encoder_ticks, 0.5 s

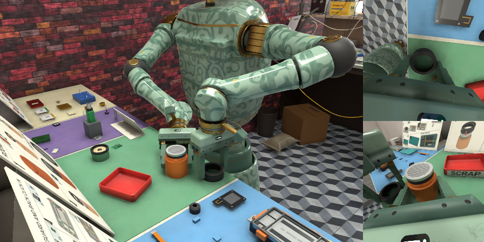R joints 79 -14 -109 74 -1 -50 -68, 498 287 31, 62 73 -27, 76 -65 -1, 63. L joints 114 72 -119 116 111 -86 152, 433 362 21, 0 0 -100, 99 -12 0, 63. Torso joints 249. Base. Camera 902 844 478, -55 -72 -42, -78 62 -3
2949,1889,813,2891,2041,1480,1277,63,3348,2864,690,3365,3310,1065,3775,63,249,0,0,2048

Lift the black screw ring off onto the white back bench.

2949,1888,812,2889,2040,1481,1278,53,3346,2863,690,3364,3309,1066,3774,76,249,0,0,2048
